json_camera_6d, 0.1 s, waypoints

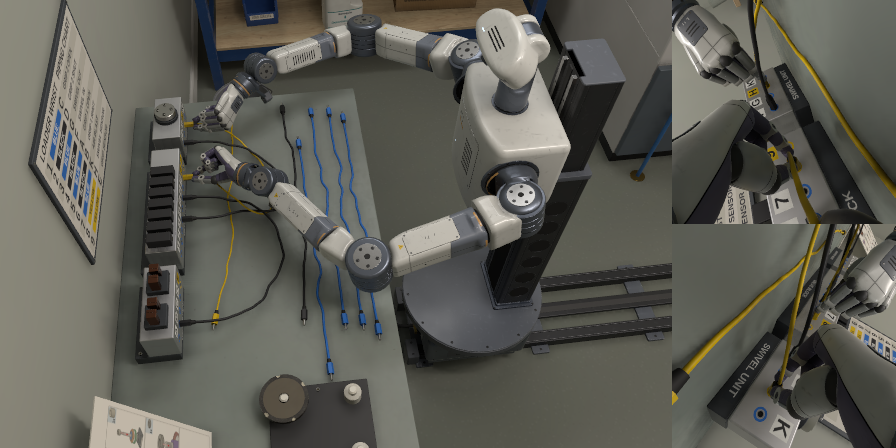R -366 -265 1721, -95 23 22, 12 89 -43, 0, tips 14 36 124, 16 55 126, 7 45 63, -11 43 56, -22 42 51. L -346 -122 1620, -94 27 20, 11 82 -56, 0, tips 14 -36 124, 17 -55 125, 6 -45 63, -10 -43 56, -22 -42 51. Base. Camera 1322, -2 -57 -82
{"right": {"position": [-0.366, -0.265, 1.721], "rotation": [0.302, 0.381, 0.874, 0.119, 0.895, -0.431], "gripper": 0.000, "thumb": [0.014, 0.036, 0.124], "index": [0.016, 0.055, 0.126], "middle": [0.007, 0.045, 0.063], "ring": [-0.011, 0.043, 0.056], "little": [-0.022, 0.042, 0.051]}, "left": {"position": [-0.346, -0.122, 1.620], "rotation": [0.318, 0.509, 0.800, 0.112, 0.818, -0.564], "gripper": 0.000, "thumb": [0.014, -0.036, 0.124], "index": [0.017, -0.055, 0.125], "middle": [0.006, -0.045, 0.063], "ring": [-0.010, -0.043, 0.056], "little": [-0.022, -0.042, 0.051]}, "base": [0.000, 0.000, 0.000]}

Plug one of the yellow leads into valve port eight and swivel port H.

{"right": {"position": [-0.365, -0.265, 1.722], "rotation": [0.309, 0.381, 0.871, 0.115, 0.894, -0.432], "gripper": 0.000, "thumb": [0.014, 0.037, 0.123], "index": [0.017, 0.054, 0.125], "middle": [0.007, 0.045, 0.064], "ring": [-0.010, 0.042, 0.057], "little": [-0.022, 0.042, 0.051]}, "left": {"position": [-0.345, -0.121, 1.622], "rotation": [0.325, 0.505, 0.800, 0.112, 0.819, -0.563], "gripper": 0.000, "thumb": [0.014, -0.037, 0.124], "index": [0.017, -0.055, 0.125], "middle": [0.006, -0.045, 0.063], "ring": [-0.010, -0.043, 0.055], "little": [-0.022, -0.042, 0.052]}, "base": [0.000, 0.000, -0.001]}
